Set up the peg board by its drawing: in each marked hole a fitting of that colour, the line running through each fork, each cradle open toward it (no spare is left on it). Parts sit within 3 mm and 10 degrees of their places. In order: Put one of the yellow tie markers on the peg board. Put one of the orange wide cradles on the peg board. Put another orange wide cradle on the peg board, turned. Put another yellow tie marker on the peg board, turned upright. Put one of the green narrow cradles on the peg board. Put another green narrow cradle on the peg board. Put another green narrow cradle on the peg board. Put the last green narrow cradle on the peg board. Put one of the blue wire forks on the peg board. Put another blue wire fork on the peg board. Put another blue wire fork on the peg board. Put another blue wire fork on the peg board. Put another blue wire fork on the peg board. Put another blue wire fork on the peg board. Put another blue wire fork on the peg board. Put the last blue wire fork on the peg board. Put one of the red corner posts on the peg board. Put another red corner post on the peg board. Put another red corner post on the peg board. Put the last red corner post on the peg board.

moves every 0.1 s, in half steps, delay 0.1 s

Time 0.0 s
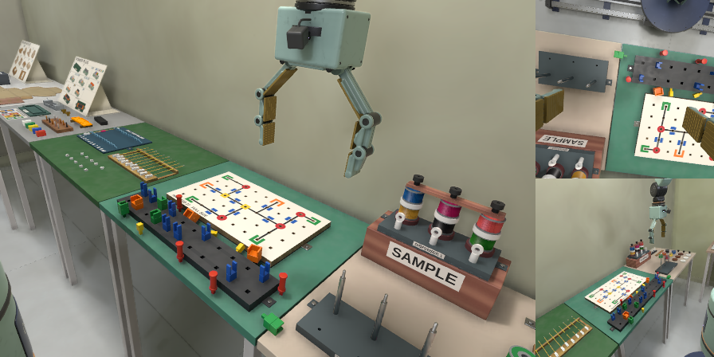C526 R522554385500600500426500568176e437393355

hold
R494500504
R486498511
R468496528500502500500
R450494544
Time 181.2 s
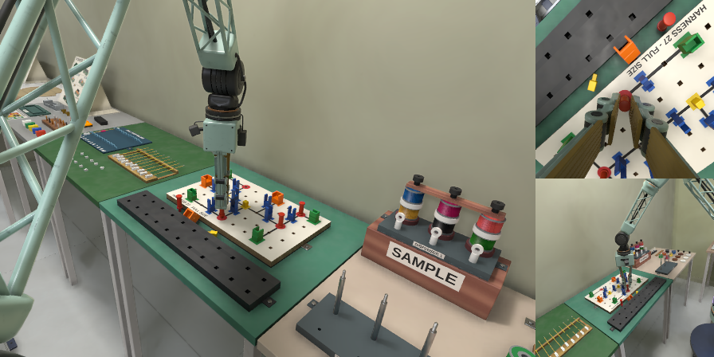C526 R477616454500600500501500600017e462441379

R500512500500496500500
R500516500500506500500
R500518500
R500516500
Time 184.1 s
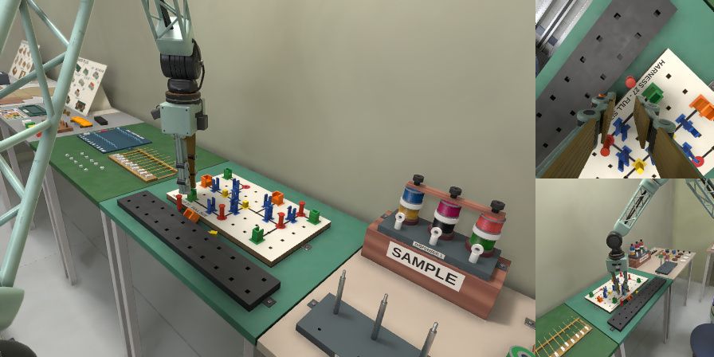C526 R449611465501600499518501598031e445443382

R482506507
R495502502
hold
hold
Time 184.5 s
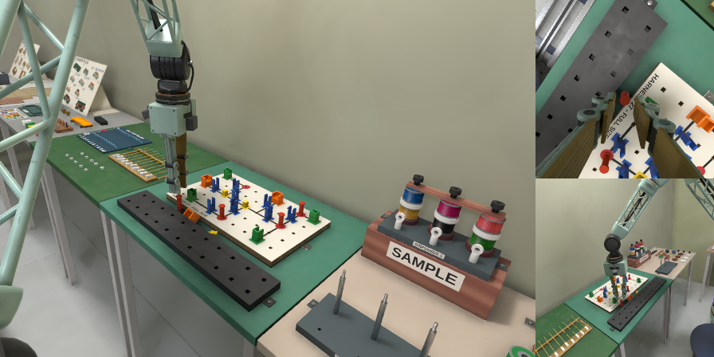C526 R443612467501600499523501597031e442444384

R500512500
R500524500
R500536500
R500536500
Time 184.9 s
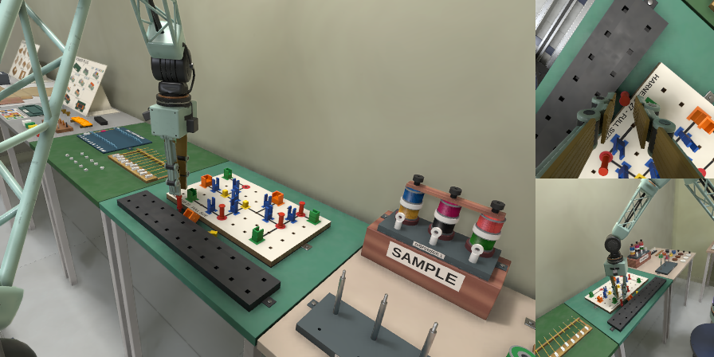C526 R443614467500600499522501597031e443445385

R500528500
R500518500
hold
hold
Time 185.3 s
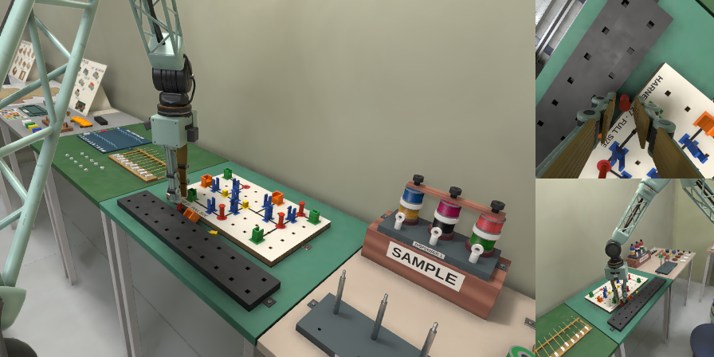C526 R443620467500600499522501597031e443448388

hold
R500500500502500501478
hold
hold
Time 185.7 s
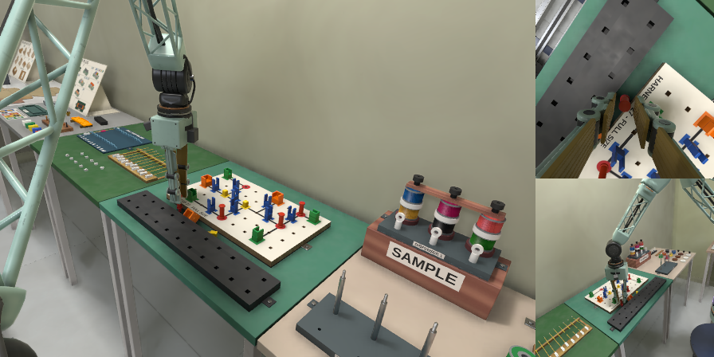C526 R443621467500600500522500597031e443448388

hold
hold
hold
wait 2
R500484500
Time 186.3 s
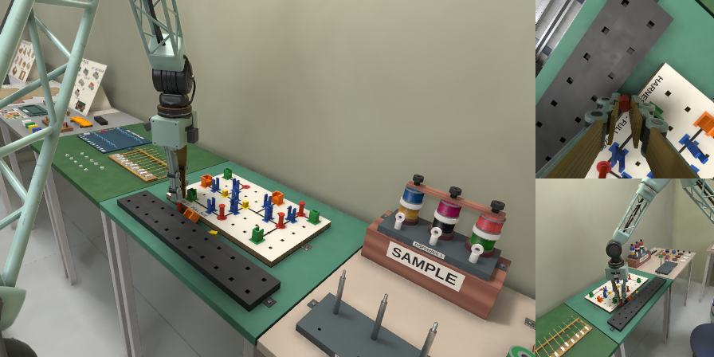C526 R443621467500600500522500597017e443448388

R502464501
R504434502
R509418508498498499500
R529424523498496499500
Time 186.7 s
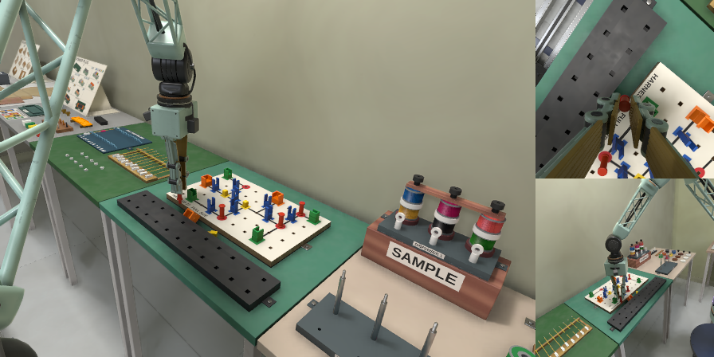C526 R444611467500600501522499597017e443444384

R552448540498492499500
R575478558497490501500
R588494569500488500500
R595504574501488498500
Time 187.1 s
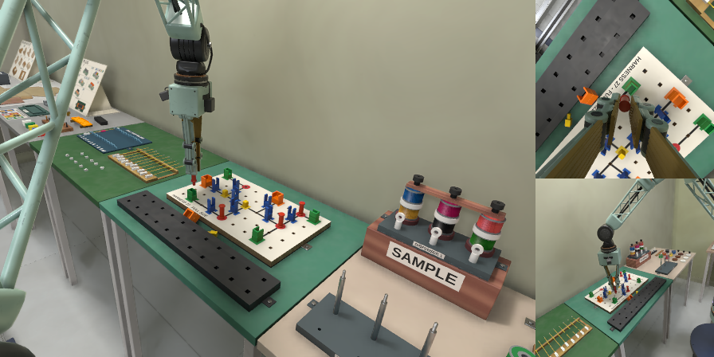C526 R456601477499600499516501599017e448443383

R595504574503488499500
R596504576503490497500
R595504574503490497500
R591502572503488497500
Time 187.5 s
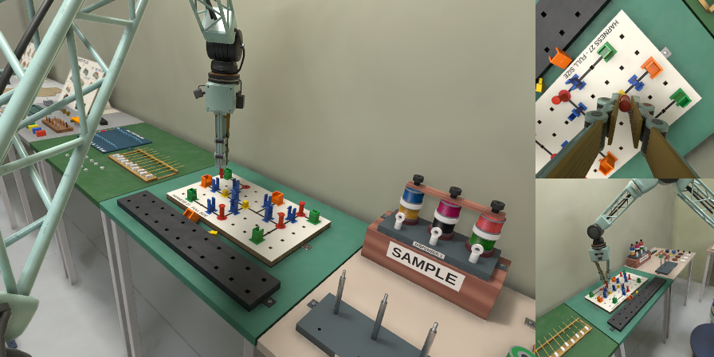C526 R478601494499600498507502600017e462457395

R584504567503488497500
R565506552503492497500
R544504534503494497500
R521502516
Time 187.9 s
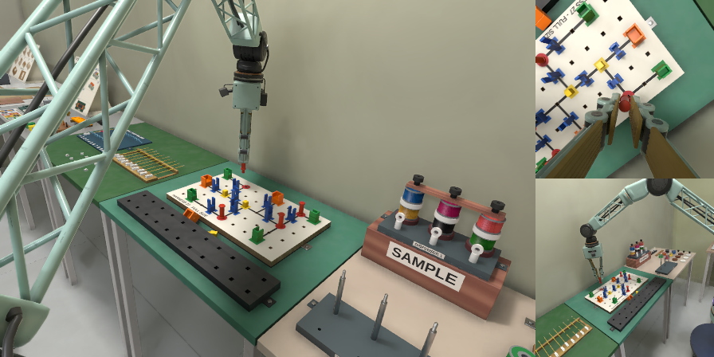C526 R491601504499600498501502600017e468465401

R507504505
R498514499
R498526499
R500546500
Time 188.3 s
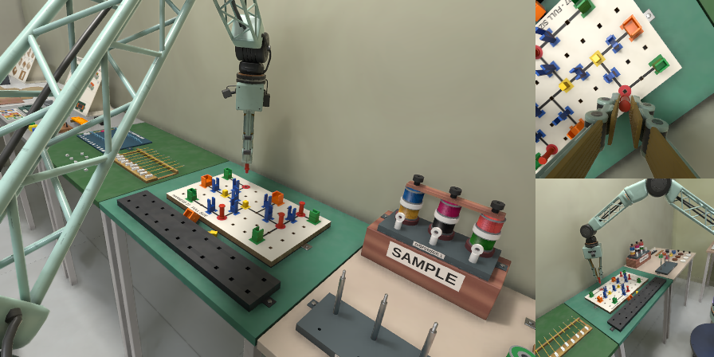C526 R492603505500600500500500600017e469466402

R500556500
R500550500
R500534500
R500514500
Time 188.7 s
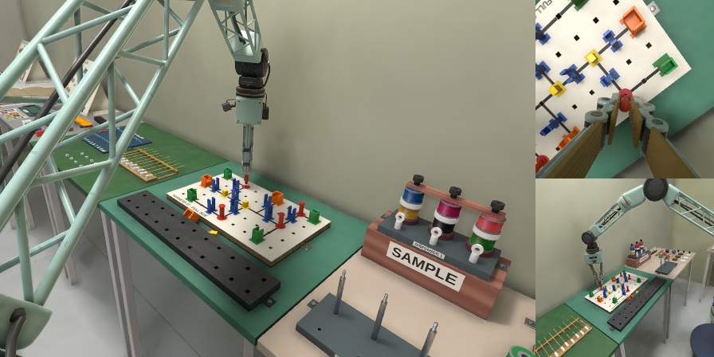C526 R492613505500600499500501600017e470471405

hold
hold
hold
R499502502
R499506502
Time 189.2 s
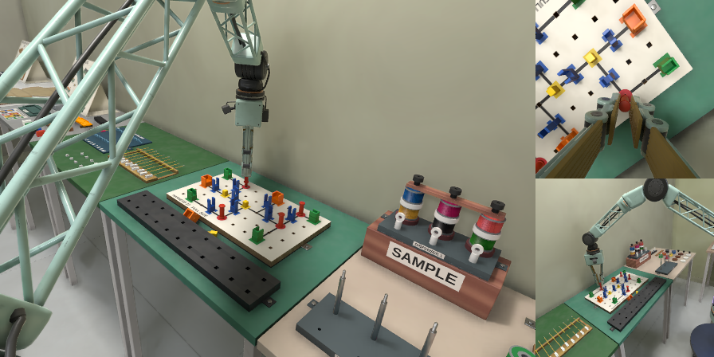C526 R492614505500600500500500600017e470471405

R500510500
R500510500500494500500
R500506500502488501500
R500504500500478500500
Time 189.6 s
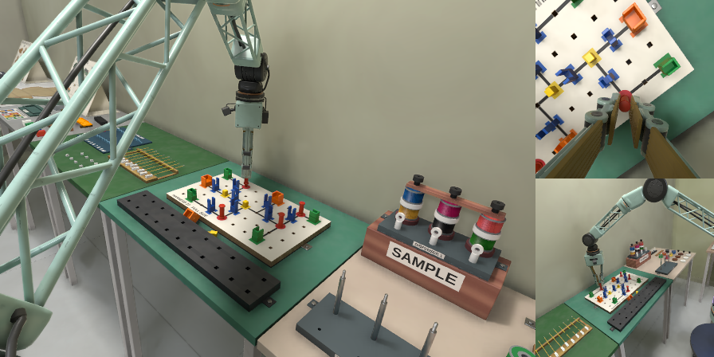C526 R492616505500600500497500600017e470472406

R500504500500470500500
R500504500500464500500
R500504500500462500500
R500508500
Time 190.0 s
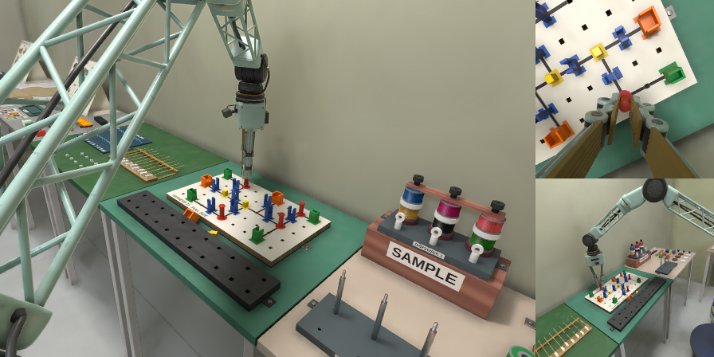C526 R492616505500600500478500598017e470472406

R500512500500498500500
R500516500500506500500
R500518500
R500518500
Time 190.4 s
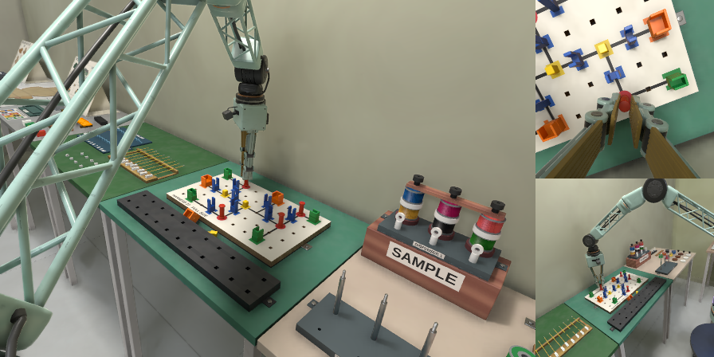C526 R492618505500600500471500596017e470473406

R500520500
hold
R501506498
R500502500
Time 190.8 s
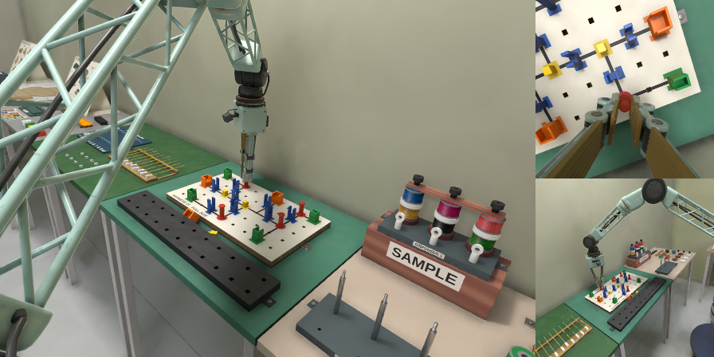C526 R492619505500600500471500596017e471473407

R500498500
hold
hold
R500498500500500500514
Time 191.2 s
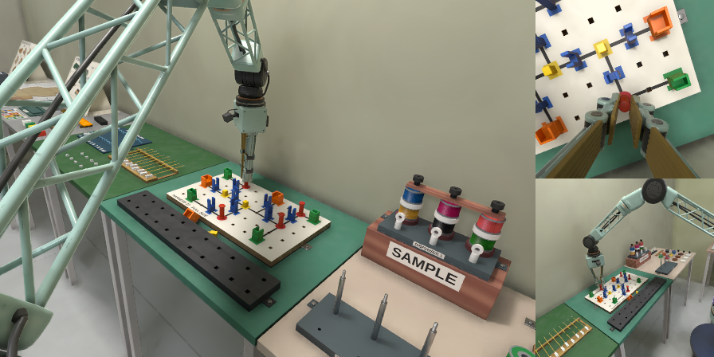C526 R492619505500600500471500596017e471473407

hold
hold
hold
hold
hold
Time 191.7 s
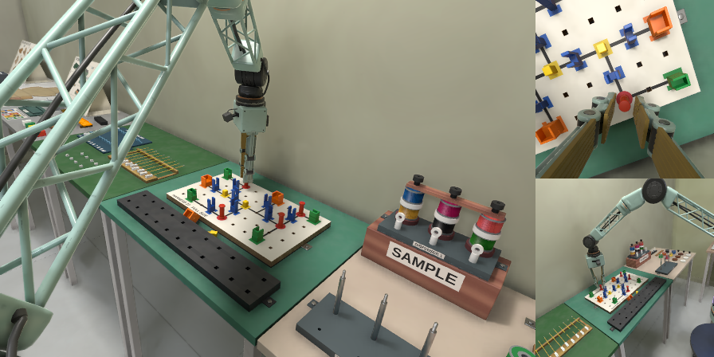C526 R492619505500600500471500596031e471473407

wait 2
R500484500
R499464497
R498432495
R496416494
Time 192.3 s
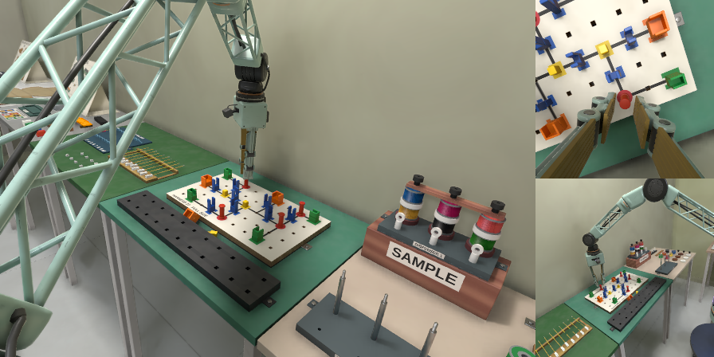C526 R492614505500600500471500596031e470472405

R498436495
hold
hold
R500502500
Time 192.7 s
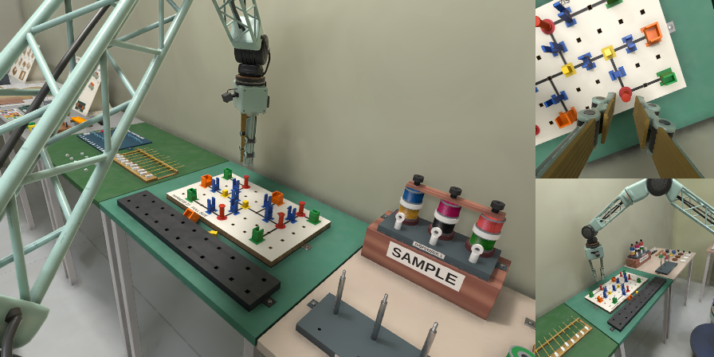C526 R492604504500600500471500596031e469466401

R501498498500500500540
R497494492500500500540
R492484483500500500540
R486466468500500500540
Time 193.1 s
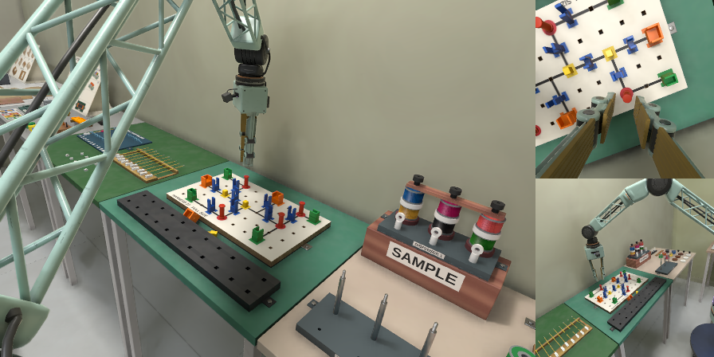C526 R492603503500600500471500596038e469465401

R479450452500500500540
R475436437500500500540
R471430431498500499540
R470428428497500501540
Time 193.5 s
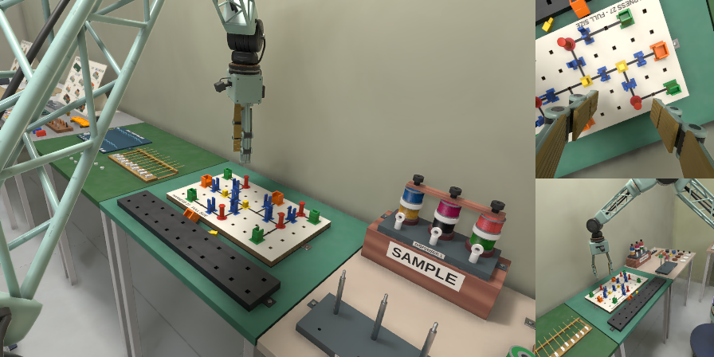C526 R486591491500600502471499596102e465450388

R468426427496500500540
R471426426496500500540
R470428428495500502540
R474434434495500502531
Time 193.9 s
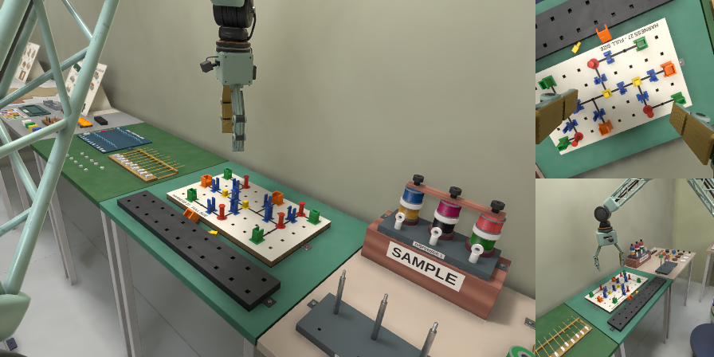C526 R481577477501600502471498596152e461438375

R477444442
R483460460
R491476476
R495492491
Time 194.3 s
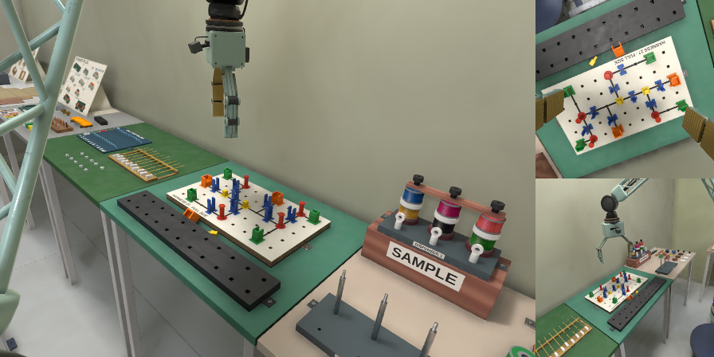C526 R476566467501600502471499596176e457429363

hold
R500500500
hold
hold
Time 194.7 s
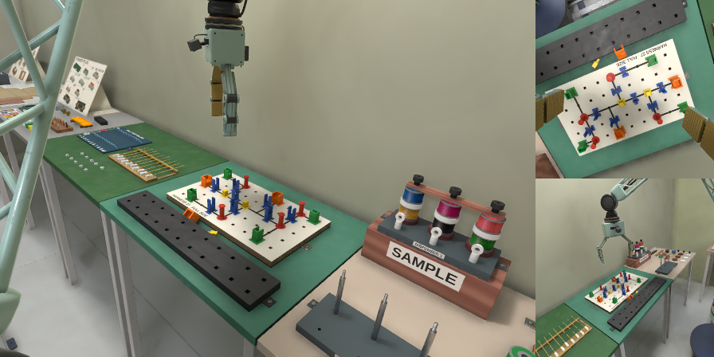C526 R476566466500600500471500596176e457428362

hold
hold
hold
hold
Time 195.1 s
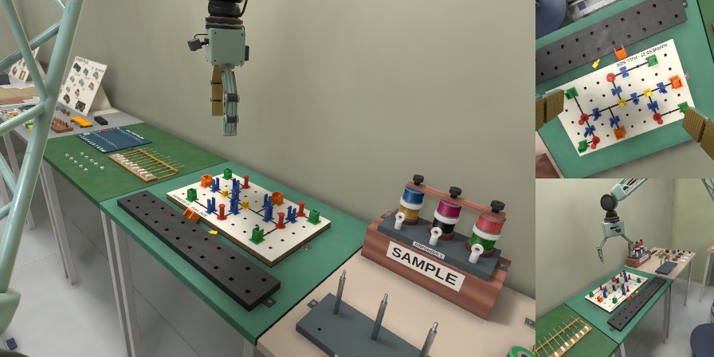C526 R476566466500600500471500596176e457429362

hold
hold
hold
hold
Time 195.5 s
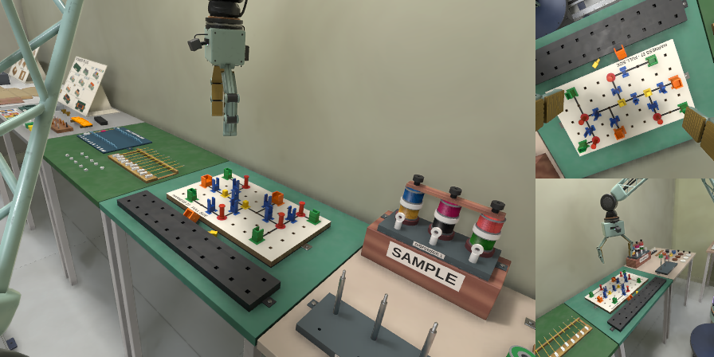C526 R476566466500600500471500596176e457429362

done
